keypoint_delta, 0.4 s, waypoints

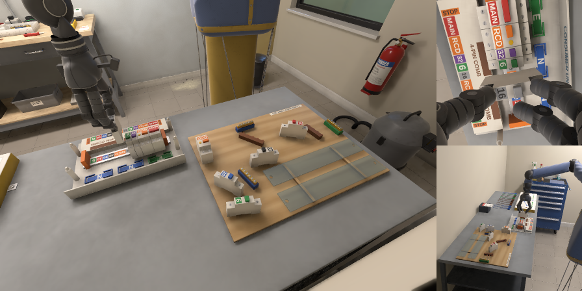R -326 329 447, 1 100 -3, 16 -3 -99, 29, tips 0 -27 176, 15 33 179, -15 15 175. Base. Camera 1337, -2 71 70, 100 3 0

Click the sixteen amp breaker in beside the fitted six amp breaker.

R499542495506499489500501517t500512497i500479494m500501500 B500500500
